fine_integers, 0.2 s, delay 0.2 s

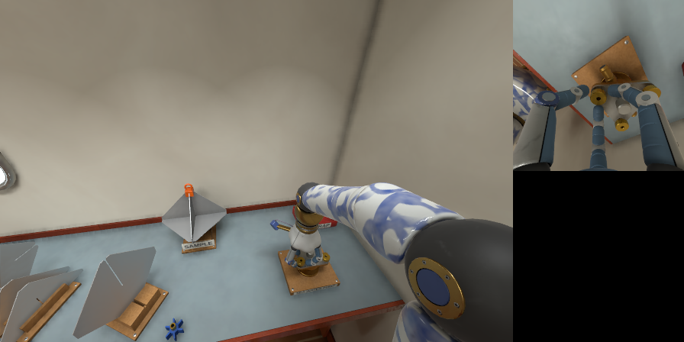R 414 88 108, 1 -1 -100, 72 -70 1, 33, tips 0 -24 146, 21 12 146, -21 12 147. Base. Camera 28 165 669, 83 13 -54, 16 -99 0
41389,8815,10789,28848,12176,20,3282,0,-2443,14629,2123,1217,14628,-2109,1213,14657,0,0,0

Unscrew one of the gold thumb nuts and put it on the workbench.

41401,8834,10862,31319,-693,68,3288,0,-2401,14635,2092,1194,14626,-2098,1248,14664,-5,-1,1
